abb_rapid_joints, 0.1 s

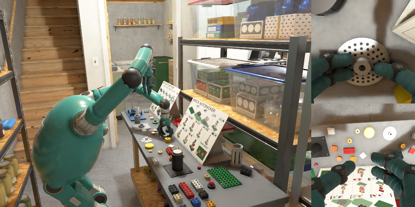R joints 160 62 -89 89 132 -107 -25, 424 -115 368, 0 0 -100, 0 100 0, 22, tips 0 -20 145, 12 19 146, -12 19 146. L joints 127 37 -104 76 -70 70 -5, 572 31 2, 1 1 -100, 43 -90 -1, 27, tips 0 23 129, 12 -21 130, -12 -21 130. Torso joints 382. Base. Camera 80 -1427 683, 27 92 -27, 96 -29 -3
T_ROB_R: MoveAbsJ [159.9,61.9,-89.1,88.7,132.2,-107.1,-25.2], vmax, fine, tool0;
T_ROB_R: g_MoveTo 22.2;
T_ROB_R: Set_thumb [0.0,-20.0,145.0];
T_ROB_R: Set_index [11.5,19.3,146.5];
T_ROB_R: Set_middle [-11.5,19.3,146.5];
T_ROB_L: MoveAbsJ [126.8,37.0,-104.2,75.8,-69.8,69.6,-5.0], vmax, fine, tool0;
T_ROB_L: g_MoveTo 26.8;
T_ROB_L: Set_thumb [0.0,22.7,129.2];
T_ROB_L: Set_index [11.5,-21.2,130.4];
T_ROB_L: Set_middle [-11.5,-21.2,130.3];
Set_torso [382.3];
Set_base [0.0,0.0,0.0];

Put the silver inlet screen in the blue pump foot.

T_ROB_R: g_MoveTo 22.4;
T_ROB_R: Set_thumb [0.0,-20.3,145.1];
T_ROB_R: Set_index [11.5,19.7,146.6];
T_ROB_R: Set_middle [-11.5,19.7,146.6];
T_ROB_L: g_MoveTo 19.2;
T_ROB_L: Set_thumb [0.0,18.1,129.2];
T_ROB_L: Set_index [11.5,-16.7,130.4];
T_ROB_L: Set_middle [-11.5,-16.7,130.3];
Set_base [0.2,-0.2,0.0];
